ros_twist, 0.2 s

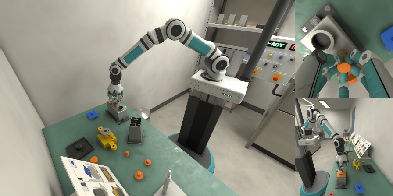R 506 -500 983, 7 -8 -99, -22 -97 6, 18, tips 0 -16 146, 16 -5 146, 9 15 146, -10 14 146, -16 -5 146. Base. Camera 1005 148 1559, -67 -48 -57, -61 79 4

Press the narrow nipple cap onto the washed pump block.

twist: {linear: {x: 0.003, y: 0.002, z: -0.028}, angular: {x: 0.00, y: 0.00, z: 0.00}}
gripper: {position: 0.003}
thumb: {thumb_x: 0.000, thumb_y: 0.000, thumb_z: 0.000}
index: {index_x: 0.000, index_y: 0.000, index_z: 0.000}
middle: {middle_x: 0.000, middle_y: 0.000, middle_z: 0.000}
ring: {ring_x: 0.000, ring_y: 0.000, ring_z: 0.000}
little: {little_x: 0.000, little_y: 0.000, little_z: 0.000}
cmd_vel: {linear: {x: 0.000, y: 0.000}, angular: {z: 0.00}}
